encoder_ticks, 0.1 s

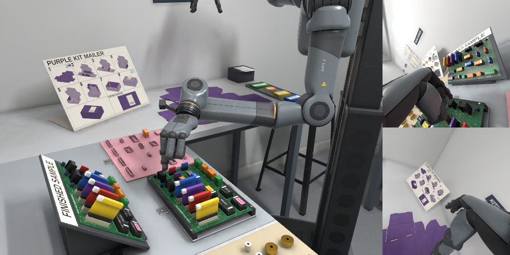R joints 49 74 -17 116 -110 93 -136, 507 -197 1239, 0 0 -100, 100 0 0, 96, tips 17 -13 122, 29 106 123, 6 107 125, -18 107 121. L joints -6 13 12 97 -46 -82 82, 409 573 931, 2 41 -91, 1 -91 -41, 0, tips 23 -44 81, 24 -47 124, 6 -44 75, -13 -40 67. Torso joints 755. Base. Camera 159 1225 1342, 26 -88 -41, -96 -28 0
2609,2890,1849,3371,801,3107,498,96,17,-13,122,29,106,123,6,107,125,-18,107,121,1979,2197,2181,3157,1527,1117,2980,0,23,-44,81,24,-47,124,6,-44,75,-13,-40,67,755,0,0,2048

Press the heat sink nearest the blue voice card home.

2610,2891,1850,3371,802,3108,497,96,17,-13,122,29,106,124,6,107,125,-18,107,121,2030,2200,2204,3098,1507,1028,3034,0,23,-44,81,23,-48,124,6,-44,75,-13,-40,67,754,0,0,2048
